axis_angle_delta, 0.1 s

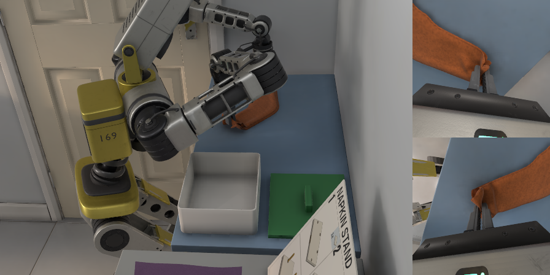R 313 64 36, 6 3 -100, 94 33 7, 6. L 504 274 17, -2 -7 -100, 14 99 -7, 8. Base. Camera -84 -1292 936, 19 81 -56, 96 -28 -8

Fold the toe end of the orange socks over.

right position: 0.2 0.1 1.0; rotation: -0.60 0.41 0.69 0.1; gripper: 0.4
left position: 0.0 0.0 0.0; rotation: 0.42 0.78 -0.46 0.2; gripper: 0.8
base: 0.0 0.0 0.0
